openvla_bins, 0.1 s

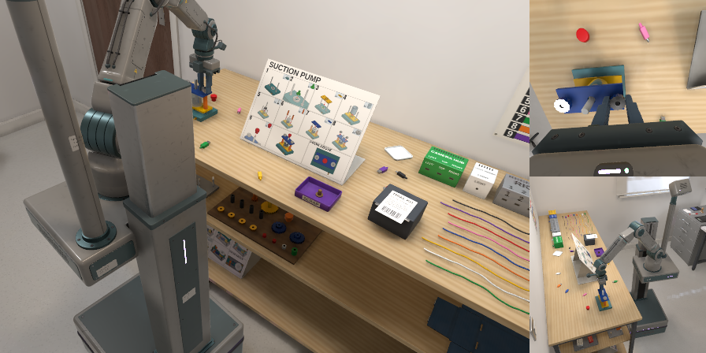R -227 -335 1419, -8 78 61, 81 42 -42, 27. Base. Camera 751, 7 -78 -62

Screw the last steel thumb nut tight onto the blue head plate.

127 128 128 125 165 157 0 128 128 128
